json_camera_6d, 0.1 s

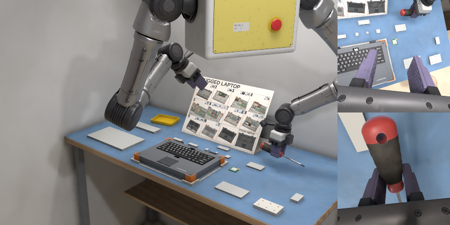R 451 166 1737, -9 93 36, 70 -21 69, 30. L 117 -111 1636, 64 62 45, 45 18 -88, 52. Base. Camera 829, -1 -94 -34
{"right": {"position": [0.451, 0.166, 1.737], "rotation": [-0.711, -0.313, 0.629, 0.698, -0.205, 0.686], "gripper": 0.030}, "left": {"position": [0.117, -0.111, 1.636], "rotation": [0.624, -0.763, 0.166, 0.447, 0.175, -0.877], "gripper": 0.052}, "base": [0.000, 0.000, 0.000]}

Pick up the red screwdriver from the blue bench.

{"right": {"position": [0.404, 0.128, 1.731], "rotation": [-0.819, -0.382, 0.428, 0.525, -0.201, 0.827], "gripper": 0.000}, "left": {"position": [0.122, -0.105, 1.641], "rotation": [0.624, -0.765, 0.162, 0.447, 0.179, -0.877], "gripper": 0.052}, "base": [0.000, 0.000, 0.000]}
